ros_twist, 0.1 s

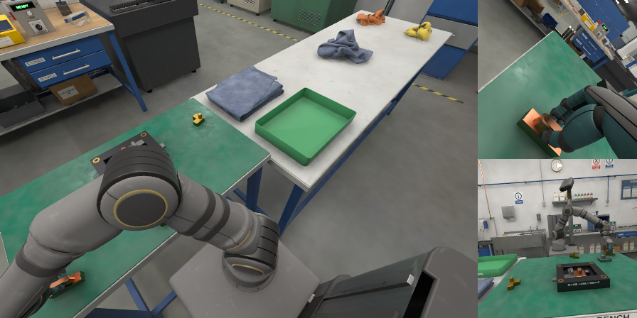R 338 367 35, 0 0 -100, 98 -20 0, 8, tips 13 27 105, 20 47 106, 5 47 105. Base. Camera -7 107 598, 44 -43 -79, -70 -71 0

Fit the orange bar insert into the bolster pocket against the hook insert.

twist: {linear: {x: 0.002, y: 0.000, z: 0.081}, angular: {x: 0.00, y: 0.00, z: 0.00}}
gripper: {position: 0.000}
thumb: {thumb_x: 0.000, thumb_y: 0.000, thumb_z: 0.000}
index: {index_x: 0.000, index_y: 0.000, index_z: 0.000}
middle: {middle_x: 0.000, middle_y: 0.000, middle_z: 0.000}
cmd_vel: {linear: {x: 0.000, y: 0.000}, angular: {z: 0.00}}
